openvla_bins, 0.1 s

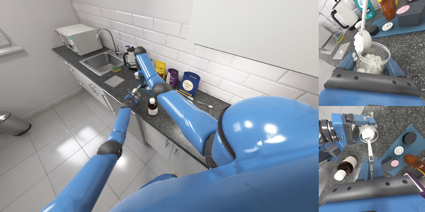R -130 -182 824, -6 65 76, -12 -76 64, 13. L -215 -90 921, 3 -44 90, 70 65 30, 77. Base. Head -29 50. Camera 724, 0 -64 -77

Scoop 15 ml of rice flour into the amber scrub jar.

133 130 131 126 119 136 0 128 128 128 128 128 128 183 128 128 128 128 128
